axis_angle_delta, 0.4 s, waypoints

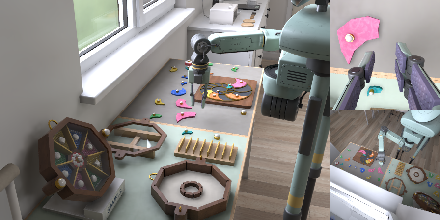R 592 -132 84, 0 -1 -100, -93 -37 0, 30. Base. Camera -42 1127 756, 48 -75 -45, -84 -54 0

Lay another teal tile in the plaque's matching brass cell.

position: -1.2 11.6 -2.4; rotation: 0.03 0.02 -1.00 14.5
base: 0.0 0.0 0.0
